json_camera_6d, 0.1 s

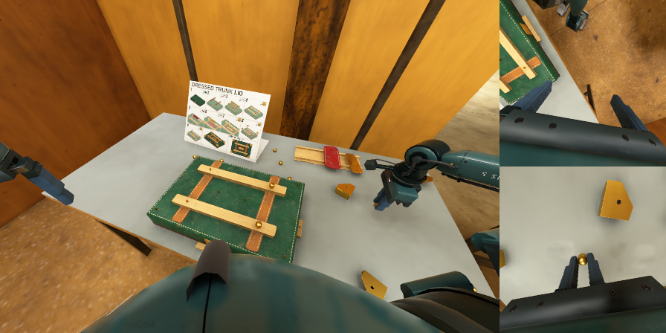R 420 121 540, 1 71 70, 34 -66 67, 18. L -375 74 270, 0 70 71, -87 35 -35, 110. Base. Head -10 45. Camera 546, 0 -71 -71
{"right": {"position": [0.420, 0.121, 0.540], "rotation": [-0.941, -0.230, 0.247, 0.338, -0.662, 0.669], "gripper": 0.018}, "left": {"position": [-0.375, 0.074, 0.270], "rotation": [0.495, 0.620, -0.609, -0.869, 0.350, -0.349], "gripper": 0.110}, "base": [0.000, 0.000, 0.000], "head": [-0.174, 0.787]}

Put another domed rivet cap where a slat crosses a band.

{"right": {"position": [0.356, 0.101, 0.544], "rotation": [-0.941, -0.233, 0.245, 0.339, -0.661, 0.670], "gripper": 0.000}, "left": {"position": [-0.374, 0.074, 0.270], "rotation": [0.495, 0.620, -0.609, -0.869, 0.351, -0.349], "gripper": 0.110}, "base": [0.000, 0.000, 0.000], "head": [-0.173, 0.785]}
